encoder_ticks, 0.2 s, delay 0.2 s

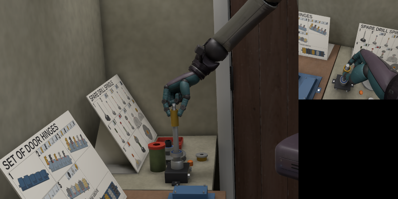R joints 7 23 13 108 58 41 -62, 496 184 213, -26 39 -88, 84 55 0, 9, tips 15 30 124, 15 63 125, 7 45 63, -10 43 56, -22 42 51. Torso joints 674. Base. Camera -562 1080 559, 78 -59 -21, -61 -79 -7
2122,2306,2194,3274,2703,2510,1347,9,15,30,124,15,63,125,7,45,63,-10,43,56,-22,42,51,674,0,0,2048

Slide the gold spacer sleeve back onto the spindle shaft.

2145,2425,2223,3303,2828,2423,1149,0,17,46,119,18,47,120,7,45,63,-10,43,56,-21,41,51,674,0,0,2048
